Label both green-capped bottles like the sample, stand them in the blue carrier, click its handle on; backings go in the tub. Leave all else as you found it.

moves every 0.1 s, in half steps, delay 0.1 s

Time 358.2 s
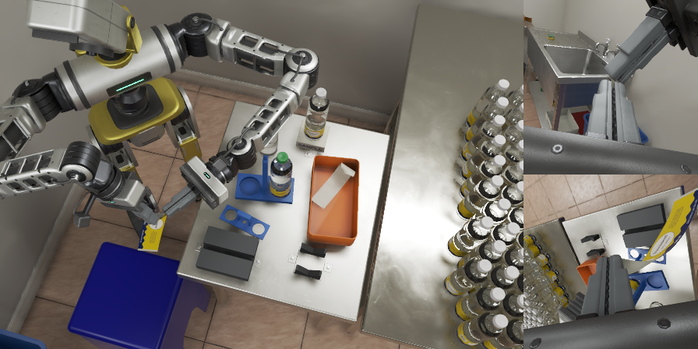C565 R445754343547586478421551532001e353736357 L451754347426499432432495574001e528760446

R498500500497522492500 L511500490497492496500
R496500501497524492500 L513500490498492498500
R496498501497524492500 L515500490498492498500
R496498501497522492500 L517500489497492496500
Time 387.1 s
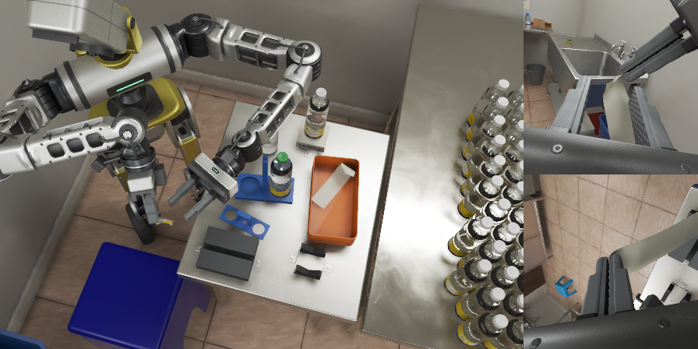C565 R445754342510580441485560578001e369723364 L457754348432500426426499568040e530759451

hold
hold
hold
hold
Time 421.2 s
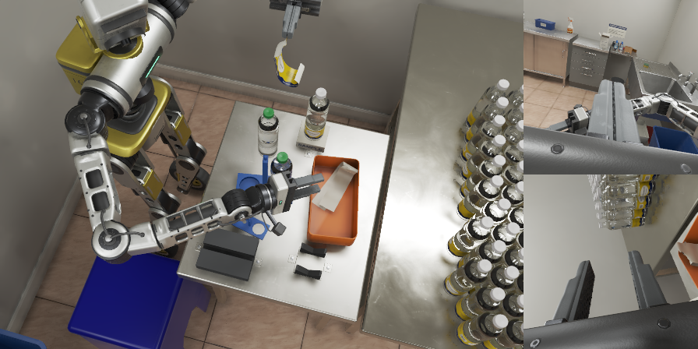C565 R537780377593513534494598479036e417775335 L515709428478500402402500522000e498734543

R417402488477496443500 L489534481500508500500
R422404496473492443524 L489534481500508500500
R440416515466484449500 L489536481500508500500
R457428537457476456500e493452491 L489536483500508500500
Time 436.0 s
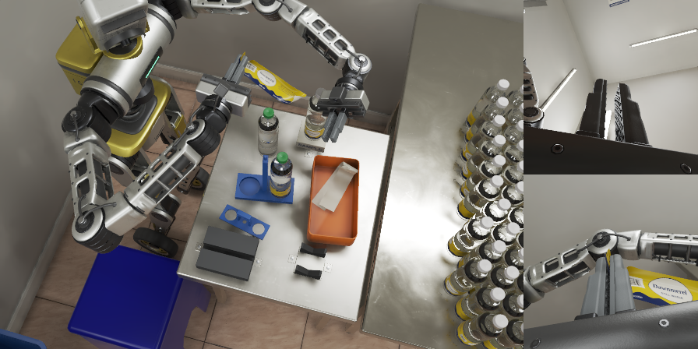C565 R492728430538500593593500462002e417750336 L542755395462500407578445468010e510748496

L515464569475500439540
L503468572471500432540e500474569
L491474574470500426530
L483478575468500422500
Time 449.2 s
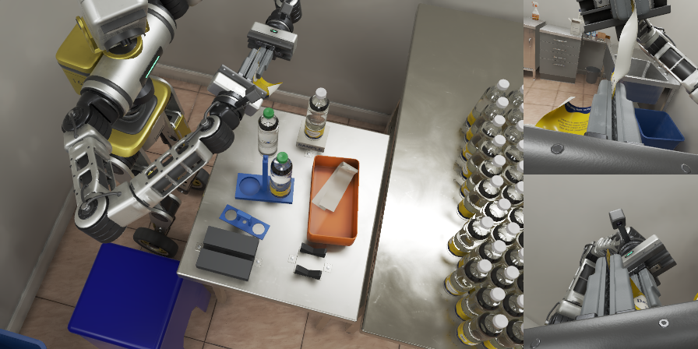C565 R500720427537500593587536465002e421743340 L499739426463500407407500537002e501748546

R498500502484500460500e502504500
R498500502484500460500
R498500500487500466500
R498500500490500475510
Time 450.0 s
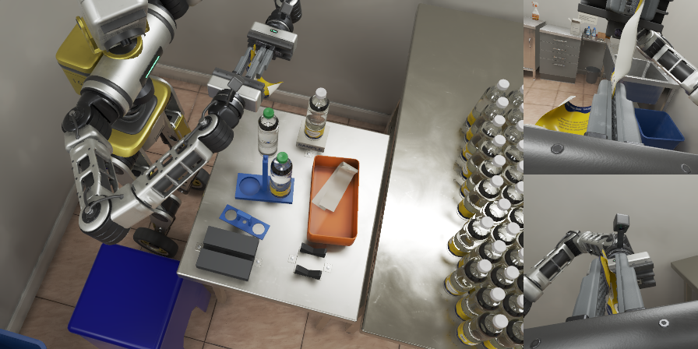C565 R500719427537500593593500463012e422745340 L499739426463500407407500537002e501748546

R504492497
R502486500
R502482500
R500480500
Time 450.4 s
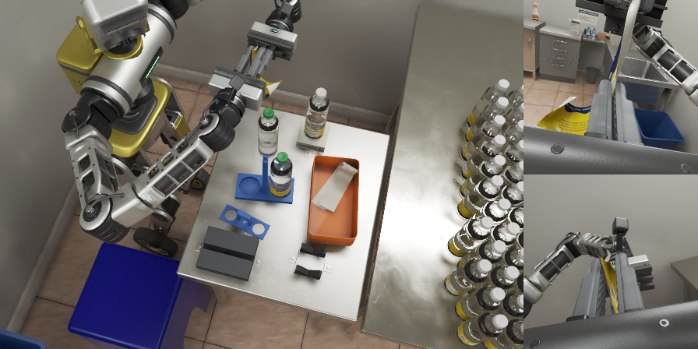C565 R500717427537500593593500463012e423743340 L499738426463500407407500537002e501748546

R500480500
R500480500
R500482500
R500482500
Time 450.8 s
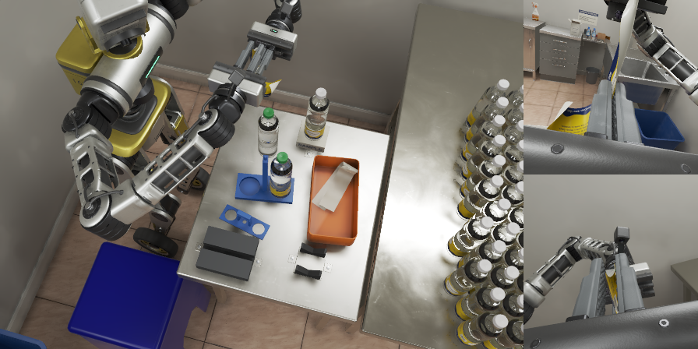C565 R500713427537500593593500463012e423741341 L499739426463500407407500537002e501748546

R500486500
R500490500
hold
hold
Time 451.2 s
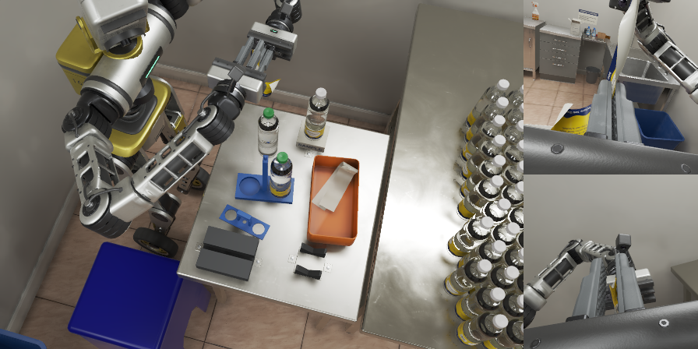C565 R500710427537500593593500463012e424740341 L499739426463500407407500537002e501748546

hold
hold
hold
hold
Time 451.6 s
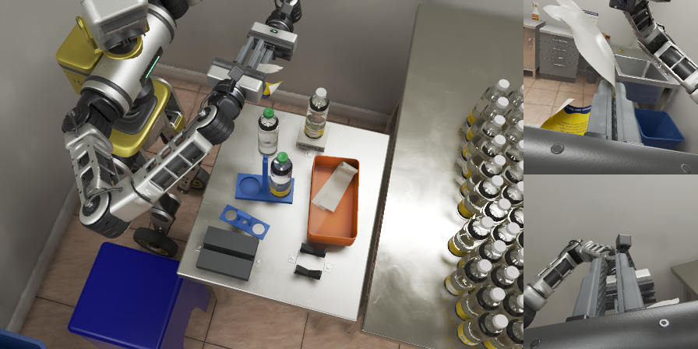C565 R500710427537500593593500463012e424740341 L499739426463500407407500537002e501748546

hold
R494504485500500500540
R487510470500500500540
R481514456500500500534
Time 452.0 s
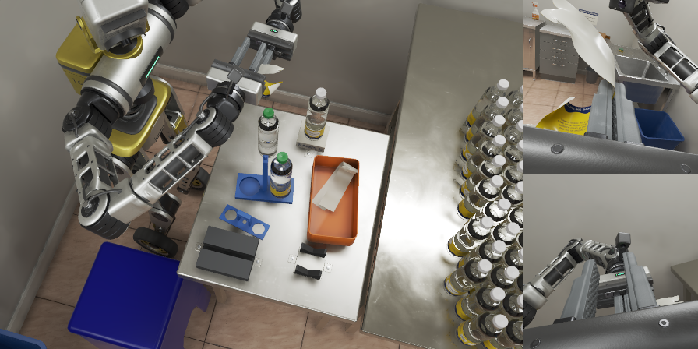C565 R499712424537500593593500463052e422742340 L499739426463500407407500537002e501748546

R481522452
R484540464
R491558481e476528486
R499568492
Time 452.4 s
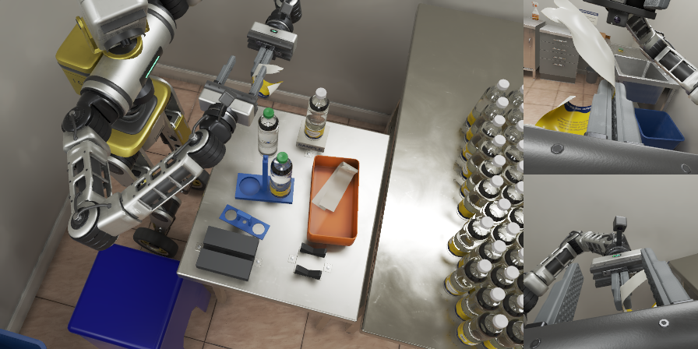C565 R496720416537500593593500463060e415748336 L499739426463500407407500537002e501748546

R502572498
R502572502
R505564505
R509540519
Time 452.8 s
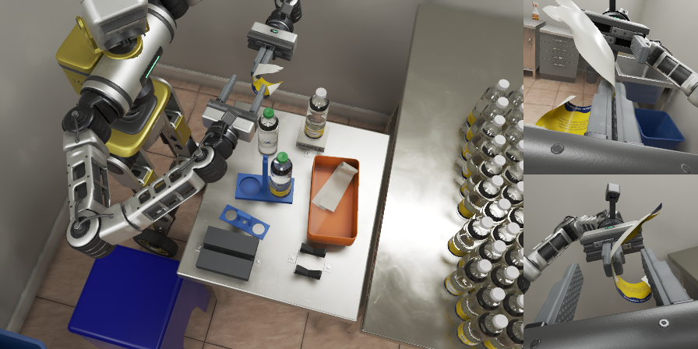C565 R496735416537500593593500463060e414755334 L499739426463500407407500537002e501748546

R513516534
R517504544
R517500542
R513494534
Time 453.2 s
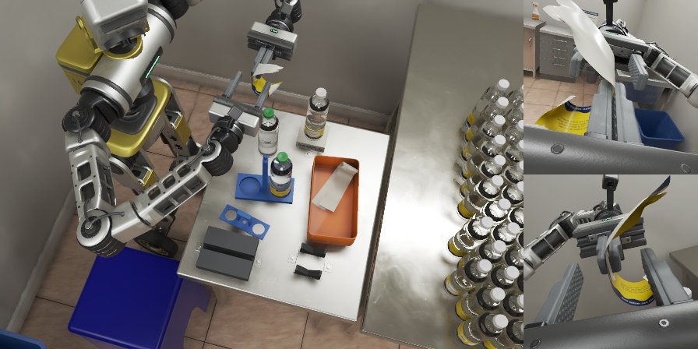C565 R499737425537500593593500463060e420755336 L499739426463500407407500537002e501748546

R508490525500500500484
R500484514
R495478507
R490476503e492478501
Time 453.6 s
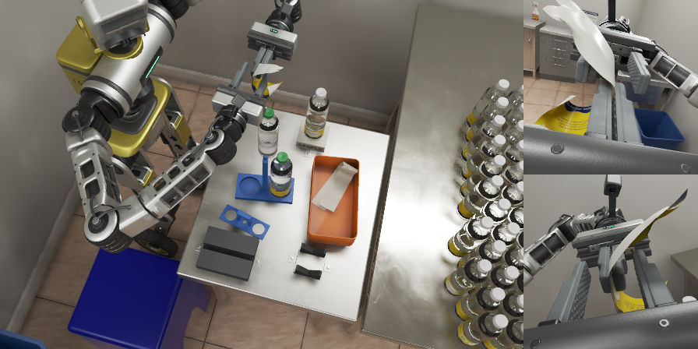C565 R500733428537500593593500463044e422753338 L499739426463500407407500537002e501748546

R490478503500500500486
R490480503
R490482503
R490484503
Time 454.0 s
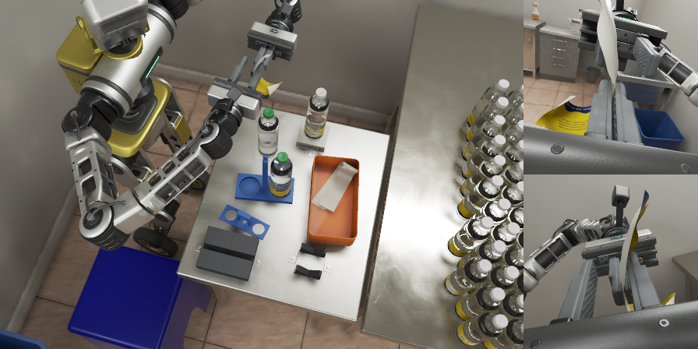C565 R498730429537500593593500463030e421750338 L499739426463500407407500537002e501748546

R492488503
R496494503
R498498500
hold
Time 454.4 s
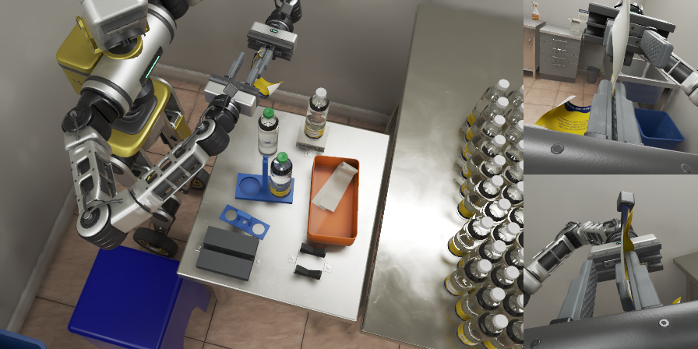C565 R497727430537500593593500463030e420748338 L499739426463500407407500537002e501748546

hold
R504500499
R506500497500500500492
R508500497
R506500497500500500493
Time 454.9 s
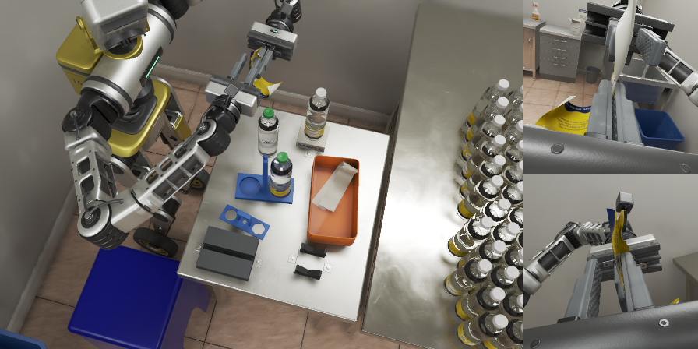C565 R497727429537500593593500463022e421748338 L499739426463500407407500537002e501748546

R506500499
R506500499500500500495
R508502497
hold
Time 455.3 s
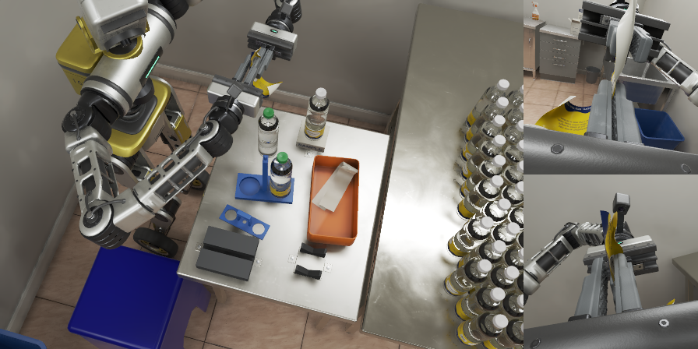C565 R499728429537500593593500463009e422748338 L499739426463500407407500537002e501748546

R504500497
R504498499
R502500500500500500491
hold
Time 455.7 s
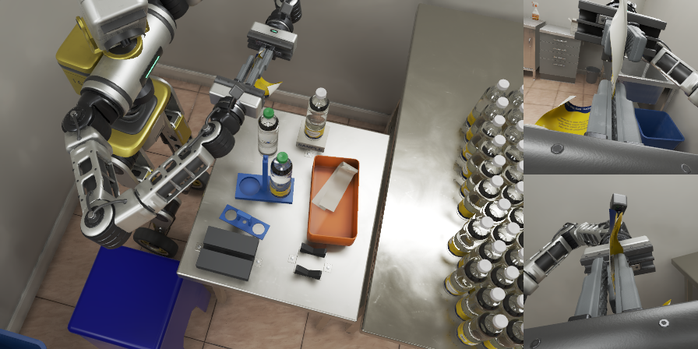C565 R500727429537500593593500463002e422748338 L499739426463500407407500537002e501748546

R500500500
hold
hold
hold
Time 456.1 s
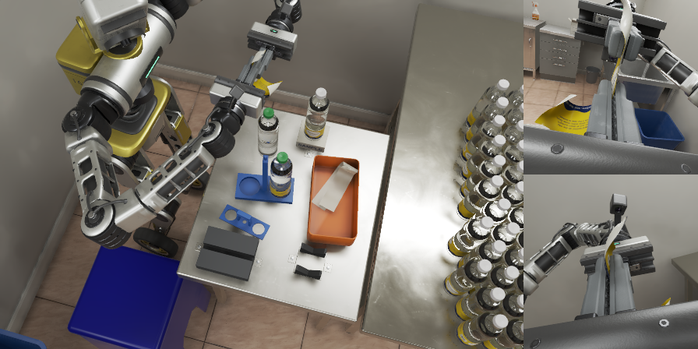C565 R500727429537500593593500463002e422748338 L499739426463500407407500537002e501748546

hold
hold
hold
hold
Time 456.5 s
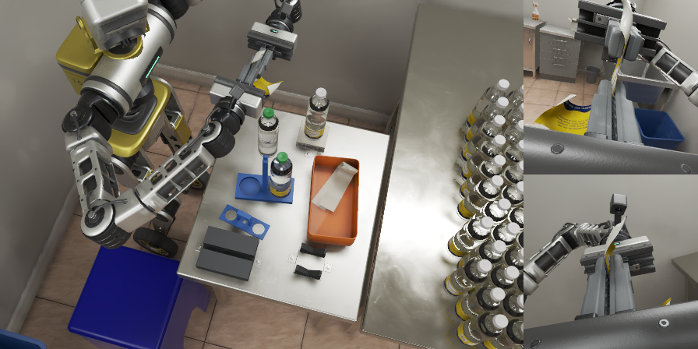C565 R500727429537500593593500463002e422748338 L499739426463500407407500537002e501748546

hold
L500500500500500500514
L502502500
L504504497
L504506497
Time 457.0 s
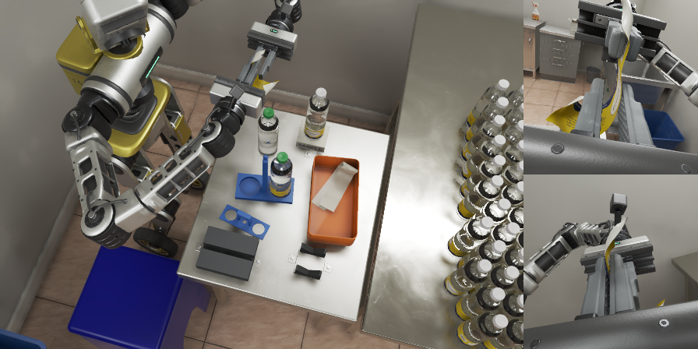C565 R500728429537500593593500463002e422748338 L499739426463500407407500537015e501748546

L502510500
L500516500
L500520500
L500520500
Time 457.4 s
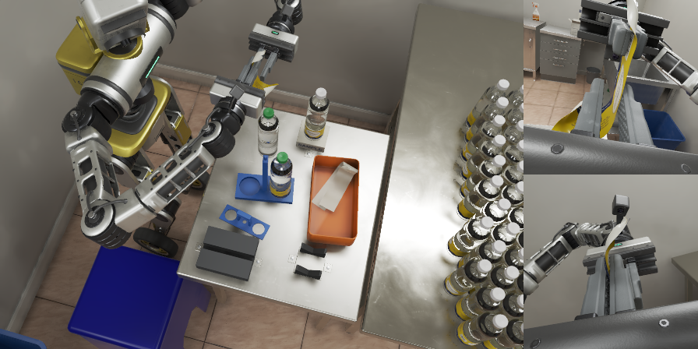C565 R500728429537500593593500463002e422748338 L499740425463500407407500537015e501749546

L498522500
L498522500
L500518500
L500512500
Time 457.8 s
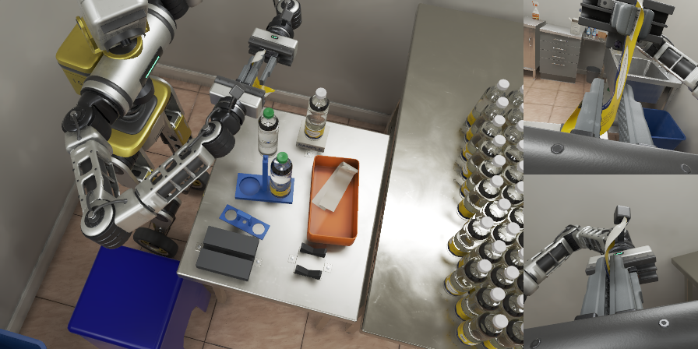C565 R500728429537500593593500463002e422748338 L499744425463500407407500537015e502751546

L500510500
hold
hold
hold
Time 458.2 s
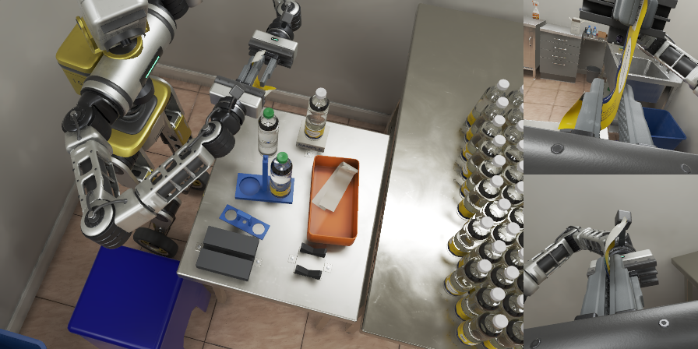C565 R500728429537500593593500463002e422748338 L499745425463500407407500537015e502752546

hold
L502502500496500488506
L506500497492500477512
L508498497490500471500
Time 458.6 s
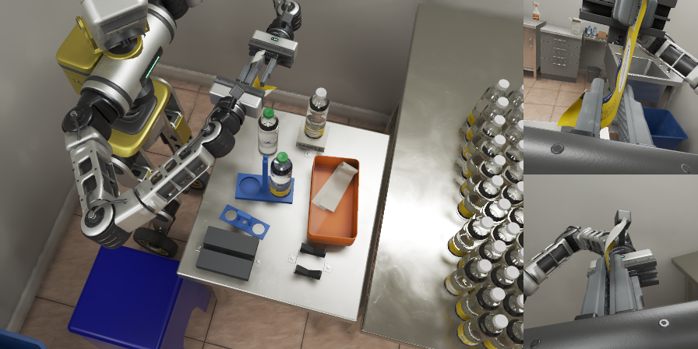C565 R500728429537500593593500463002e422748338 L500745425463500407407506537028e502753546

L510498497487500468506e503502495
L510496497486500464500
L508496497486500464505
L506494497486500464500
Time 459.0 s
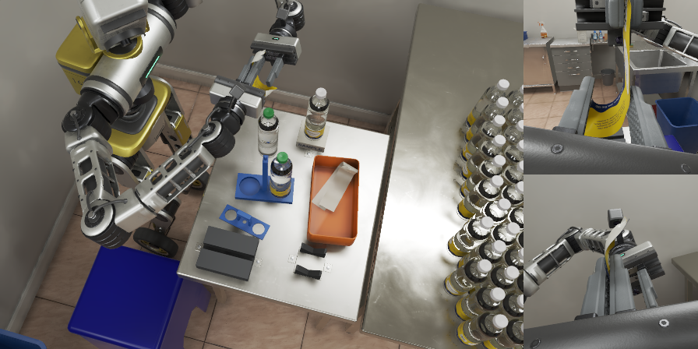C565 R500728429537500593593500463002e422748338 L501744425463500407411528536033e503753545

L504492497486500464500
L500492500487500466500
L498494500487500466500
L498494500485500466500
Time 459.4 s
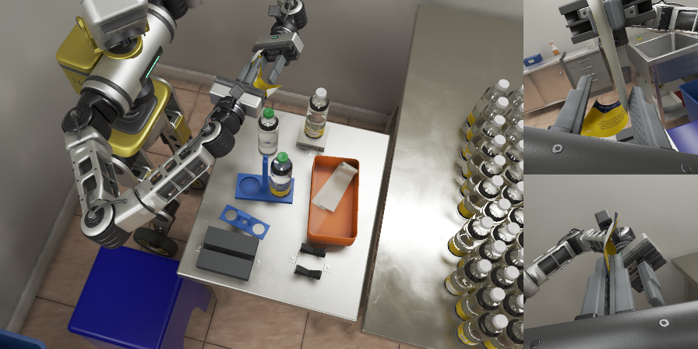C565 R500727428537500593593500463002e422748338 L502743424463500407423556531038e504755544

L498494500485500466500
L496494503487500466500e500502500
L496494503487500468500
L494498503490500477500
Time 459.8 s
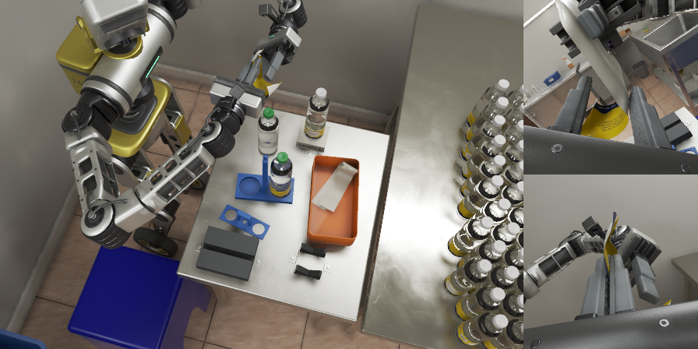C565 R500727429537500593593500463002e422748338 L501742425463500407441577524038e504757544

L492502503
L490504503500500498500
L490506503
L492508503
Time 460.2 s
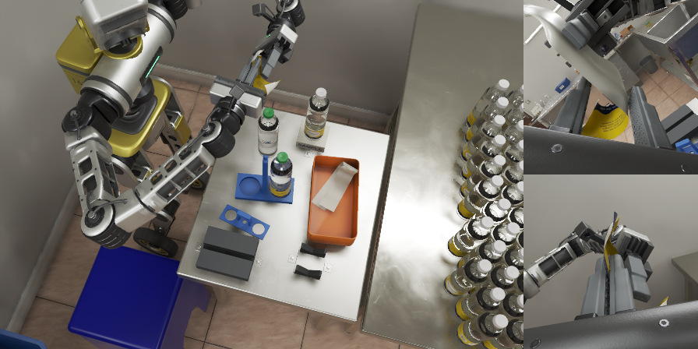C565 R500727429537500593593500463002e422748338 L500742425463500407447582521038e503758545

L494508503
L496508501
L496510501
L498510500
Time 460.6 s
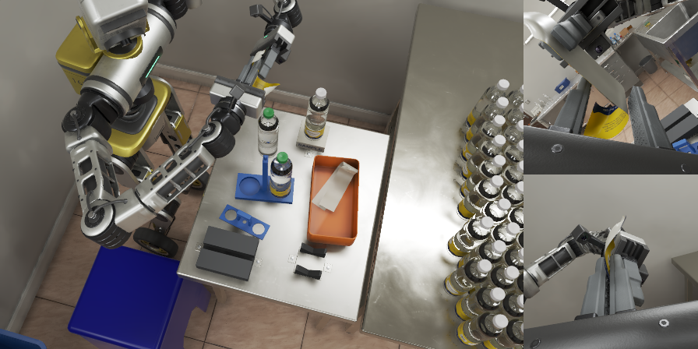C565 R500728429537500593593500463002e422748338 L499743426463500407447582521038e503758545

L500510500
hold
hold
hold
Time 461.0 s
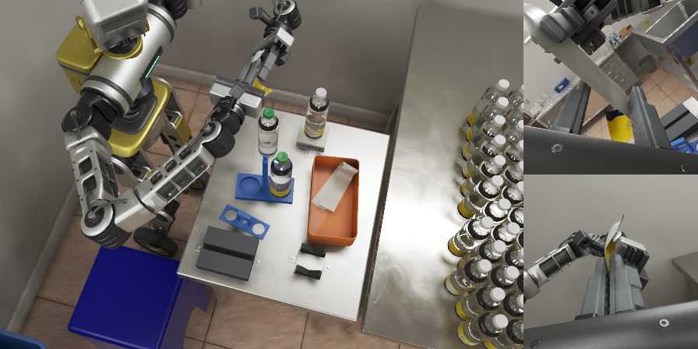C565 R500727429537500593593500463002e422748338 L498745426463500407447582521038e503759546

hold
hold
hold
L498500500501500504504
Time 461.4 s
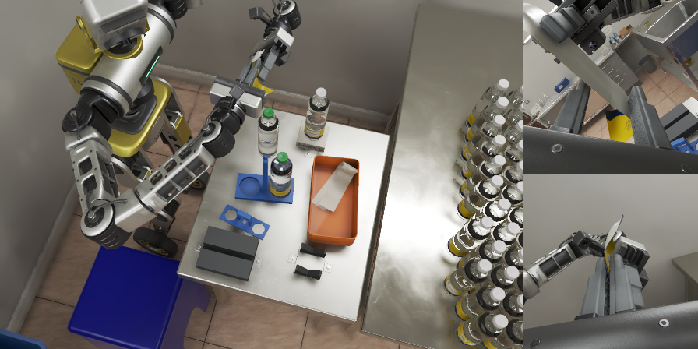C565 R500727429537500593593500463002e422748338 L498745426463500407447582521038e503759546

L498500502503500508508
L498502502505500509500
L496502501506500511504
L496504501504500512500
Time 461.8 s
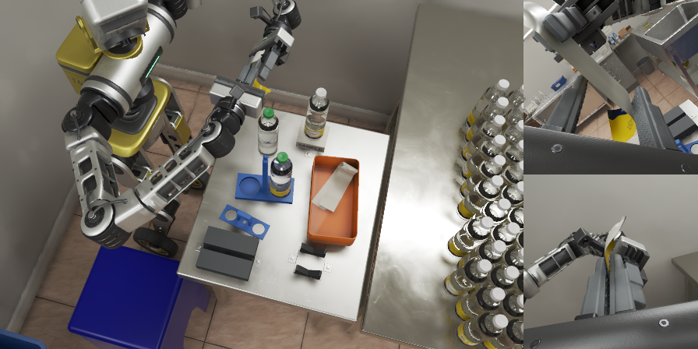C565 R500728429537500593593500463002e422748338 L498745426463500407442578524050e503759546

L498502502503500510500
L498504502503500508500
L496506501503500508500
hold
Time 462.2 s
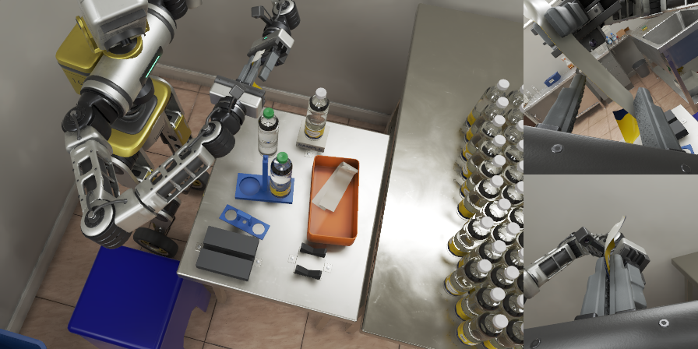C565 R500727429537500593593500463002e422748338 L497746426463500407437573525050e502759547

hold
L500500500
hold
L500500500500500498507
L500506500497500490500
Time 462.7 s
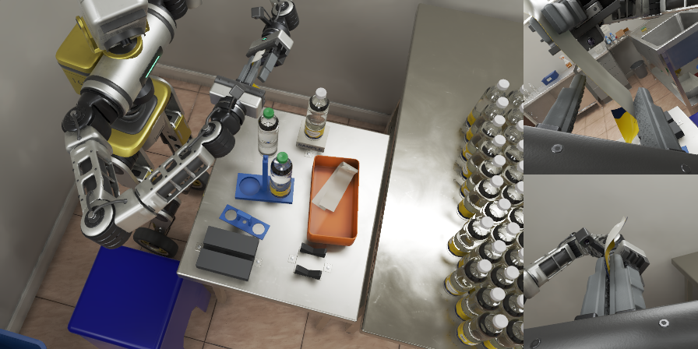C565 R500728429537500593593500463002e422748338 L497746426463500407436572526057e502759547

L500510500493500481508
L500512500490500477500e500506500
L500512500491500479508
L502512500493500481500
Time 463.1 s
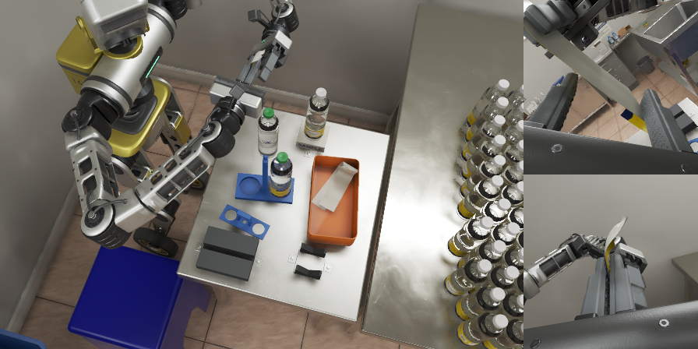C565 R500728429537500593593500463002e422748338 L497749426463500407447583521072e502761547

L502514500493500483508
L502512500493500483500
L500514498494500485507
L500514498494502485500
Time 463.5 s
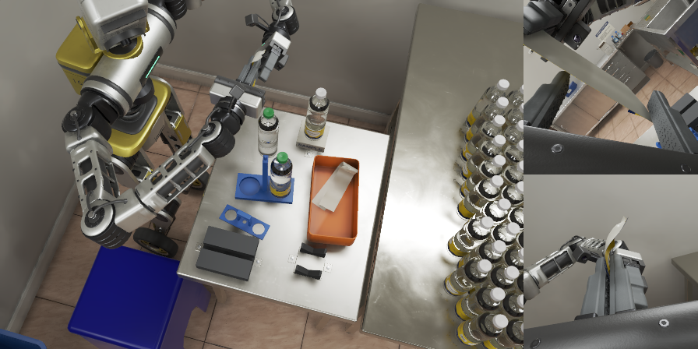C565 R500727429537500593593500463002e422748338 L498752426463500407458589517087e503763547

L502512500494500485508
L504512499494500485500
L504512499494500485507
L504512497496500486500
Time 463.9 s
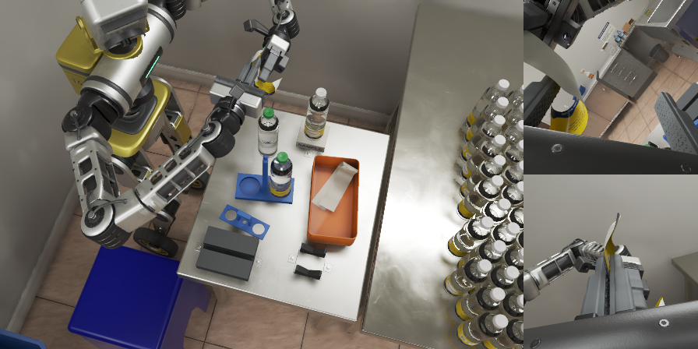C565 R500727429537500593593500463002e422748338 L498754426463500407468594513102e503766546

L504512497496500486508
L502512500497500490500
L500512502
hold
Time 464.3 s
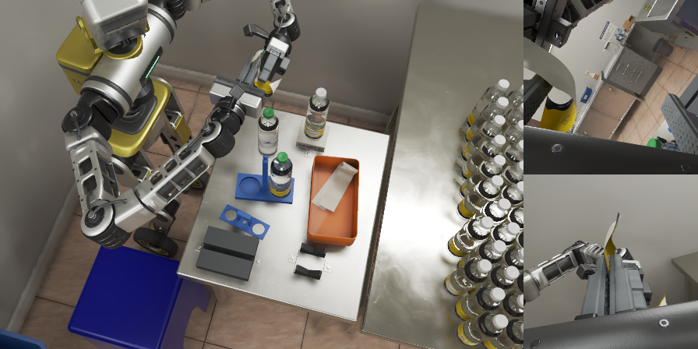C565 R500727429537500593593500463002e422748338 L499757426463500407476596510110e503768546

L500504500
hold
hold
hold
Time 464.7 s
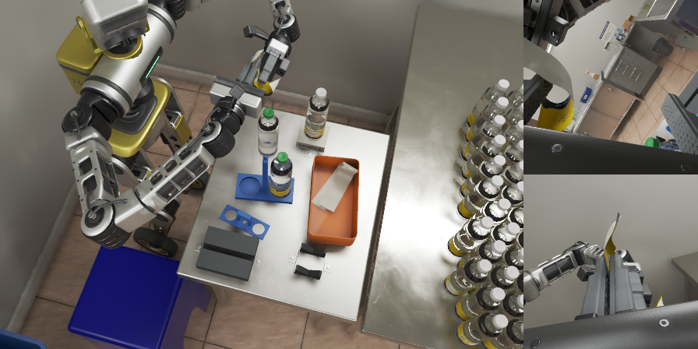C565 R500727429537500593593500463002e422748338 L499757426463500407476596510110e503769546

hold
L500500500500500498500
hold
hold
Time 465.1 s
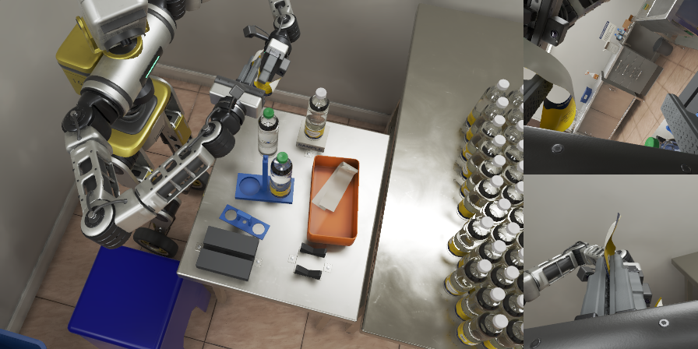C565 R500727429537500593593500463002e422748338 L499757426463500407476597510110e503769546

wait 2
L502498500
L506498499
L512496500
L517496504
L518496511
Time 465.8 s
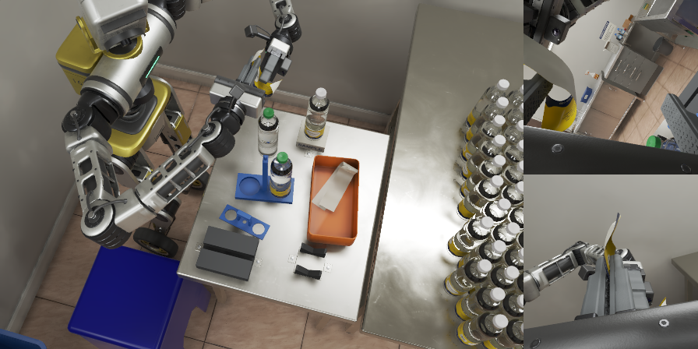C565 R500727429537500593593500463002e422748338 L500757426463500407476597510110e503768546

L520496523
R500500500 L521498533
L522498537e486496524
L520498537501500504500e485496522
